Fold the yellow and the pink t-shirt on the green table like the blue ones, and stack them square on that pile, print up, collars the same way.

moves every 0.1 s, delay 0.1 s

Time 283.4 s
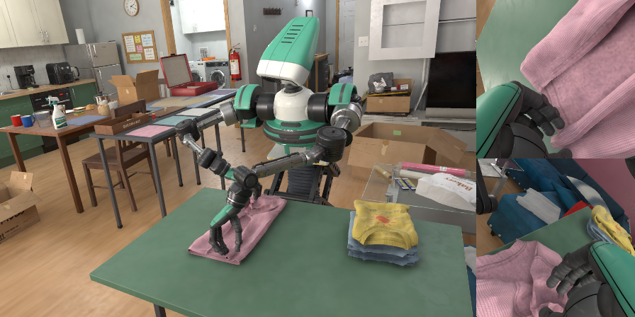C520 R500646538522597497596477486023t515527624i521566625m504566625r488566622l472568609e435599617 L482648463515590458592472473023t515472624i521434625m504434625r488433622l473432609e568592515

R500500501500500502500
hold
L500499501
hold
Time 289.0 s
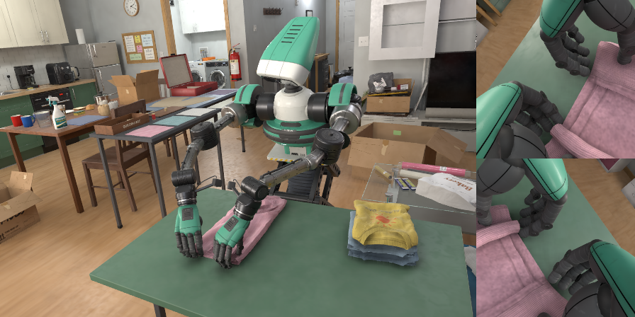C520 R457653472506599510504510401036t515521624i521573625m504573626r488573622l472575609e460593574 L481652459505599511585490552036t515479624i521427625m504428625r488427622l473425609e566594517

hold
Lm500499500
hold
Lm500498501
Rt500502500i500498500m500497500r500496500l500498500 Lt500498500i500502500m500501501r500503500l500502500
R500500501t500504500i500495500m500495500r500494500l500496500 L501501501t500496500i500504500m500504501r500505500l500504500
R500500501501500500500m500495500l500496500 L502501501501500499500i500504500r500505500
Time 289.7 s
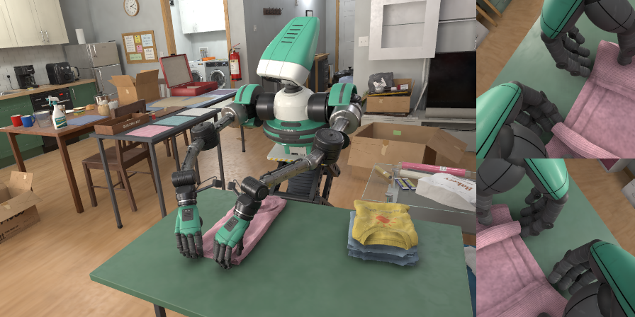C520 R457654472506599510504510401034t515522624i521572625m504571625r488571622l472574609e460593574 L481652459505599510585490552035t515478624i521428625m504429625r488429622l473426610e566594517

R500500502t500504500i500495500m500495500r500494500l500495500 L502501502502500499500t500496500i500504500m500505500r500505500l500504500
R501500502502500499500t500503500i500495500m500495500r500494500l500495500 L502501502502500499500t500497500i500504500m500505500r500505500l500505500
R501500503502500499500t500503500i500495500m500495500r500494500l500494500 L503501502502500499500t500497500i500504500m500505500r500505500l500505500
R501499503502500499500t500503500i500495500m500495500r500494500l501494500 L503501503502500499500t500497500i500504500m500504500r500506500l500506500
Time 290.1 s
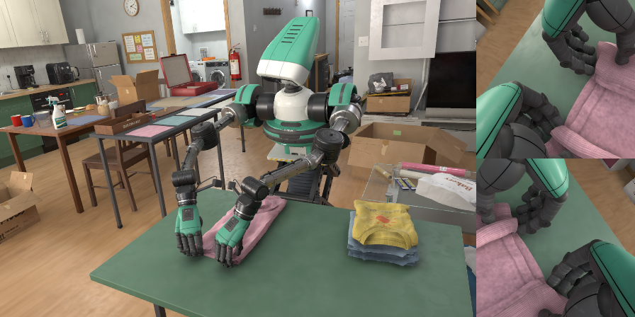C520 R457654473507599513504512401024t515526624i521565625m504565625r488563622l472568610e460593574 L482652460506599512585488552025t515474624i521433625m504435625r488435622l472432610e566594517

R500500503502500499500t500504500i500495500m500495500r500494500l501494500 L503500503502500499500t500496500i500504500m500504500r500506500l500506500
R500500502i500495500m500495500r500494500l500494500 L502500503502500499500i500504500m500504500r500506500l500506500
R501500503502500499500t500504500i500495500m500495500r500494499l500494500 L502500502502500499500t500496500i500505500m500504500r500506500l500506500
R500499503t500504500i500494500m500494500r500494499l500494500 L502500502502500499500t500496500i500505500m500504500r500506500l500506500
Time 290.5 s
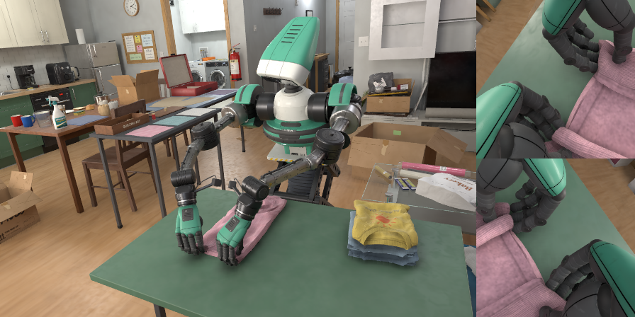C520 R457654474508599515504515401015t515530624i521560626m504559626r488556622l472561610e460593574 L483652461508599515584486552016t515470624i521438625m504440625r488442622l472439610e566594517

R501499503502500499500t500504500i500494500m500494500r500494500l500494500 L502500502502500499500t500496500i500505500m500504500r500506500l500506500
R500500503t500505500i500494499m500494499l500494500 L502500502502500499500t500496500i500505500m500504500r500506500l500506500
R500500502501500499500t500505500i500493499m500494499r500495500l500494500 L502500502t500495500i500505500m500505500r500506500l500506500
R500500502t500506500i500494499m500494500l500495500 L501500501501500499500t500495500i500506500m500505500l500506499
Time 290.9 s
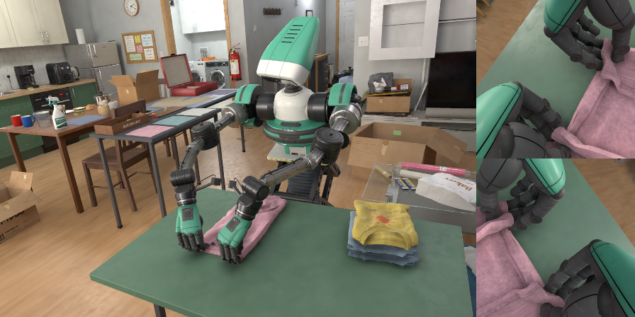C520 R458654476509598517504517402005t515533625i521554626m504552625r488549622l472553610e460593574 L484652462509598518584483551008t515466624i521443626m504445625r487449622l472447610e566594517

R501500501501500500500t500507500i500494499 L501500501t500495500i500506500m500505500
R500500501t500506499i499496499m500498499 Lt499494500i500507499m500505500
Rt501515495i499491497m501495497 Lt499493500i500508498m500506500
Rt502523492i498487495m501493496
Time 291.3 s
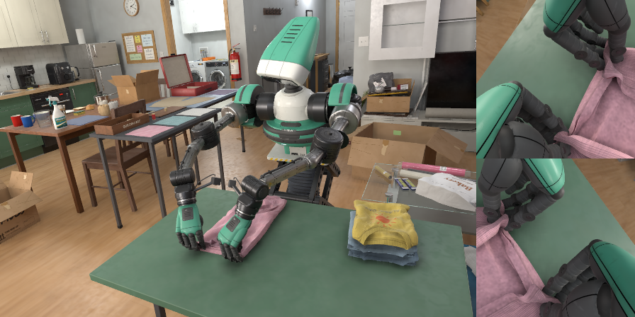C520 R458653476510598518504518402003t515533626i522552626m503550626r488546622l472549610e460593574 L484652462510598518584482551002t515464626i522447627m503449626r487453622l472451609e565594517

Rt502525491i498486494m501491496 Lt500488496i499509497m501505498
Lt501480493i498512495m501506496
Lt502474490i497515494m501508495
Rm501492496
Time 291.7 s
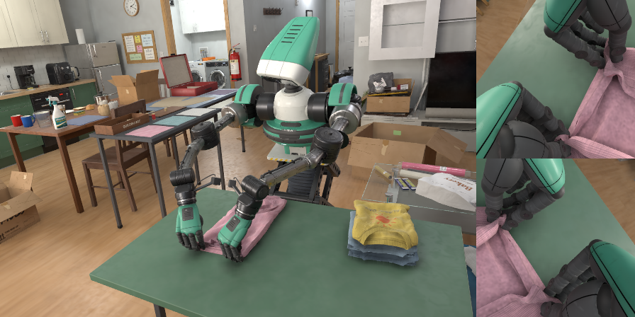C520 R458653476510598518504518402001t515534625i520552626m504550626r488546622l472549610e460593574 L484652462510598518584482551000t515464626i522449626m504451626r487453622l472451609e565594517

hold
hold
R501493502499500500500 L502493501499500500500
R502484505498500501500 L503484503498500501500
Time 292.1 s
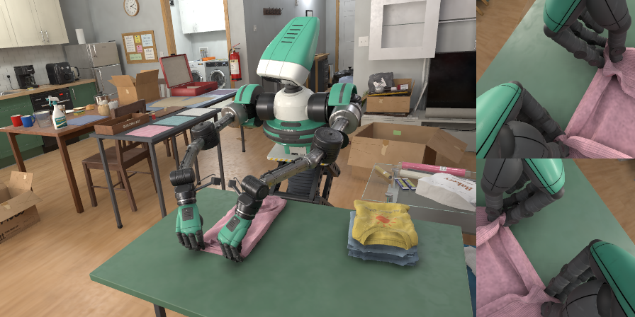C520 R458653476510598518504518402001t515534625i520552626m504550627r488546622l472549610e459592575 L484652462510598518584482551000t513464626i517449625m503451626r487453622l472451609e567594516

R504475508497500502500e479488515 L504476507497500502500e528494485
R506471511497500502500e478486517 L505472511497500502500e530491485
R507471514497500501500e479487519 L507471514497500502500
R508473515497500501500 L507472515497500502500
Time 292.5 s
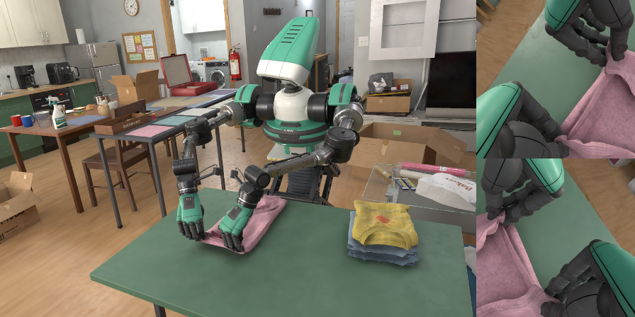C520 R459643480507599514504514401001t515535625i520552626m504550627r488546622l472549610e450588582 L486642465508599514584486552000t513464626i517449625m503451626r487453622l472451609e579591510

R509473517496500502500 L508472516496500502500
R510474519496500502500 L509474519496500502500
R510475520496500502500 L510475520496501502500
R511477521496500502500 L511477521496501502500
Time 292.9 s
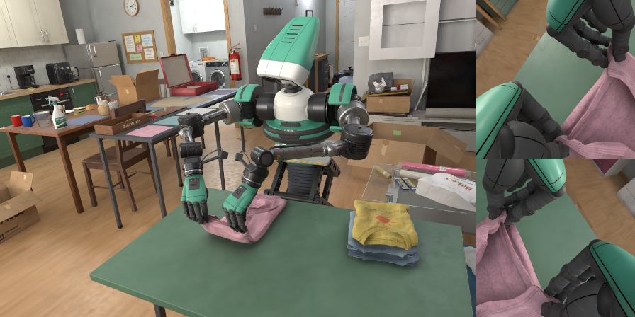C520 R463632487504600508503508400001t515535625i520552626m504550627r488546622l472549610e442583591 L490631472504600508585492553000t513464626i517449625m503451626r487453622l472451609e590588507

R512480523496499502500 L511479522496500502500
R512482524496499502500 L512481523496500502500
R513483525496500502500 L513482524496500502500
R513485525496500502500e490492521 L513484525496500503500
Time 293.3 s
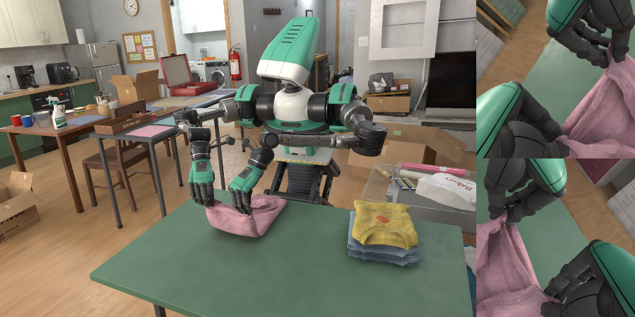C520 R468623496500600501503501400001t515535625i520552626m504550627r488546622l472549610e437581601 L495623482501600501585499553000t513464626i517449625m503451626r487453622l472451609e600586506

R511488520497500501500 L510488520497500502500
R508493513 L507493514
R504497506500500500500 L503497507500500500500
L501500502500500500500
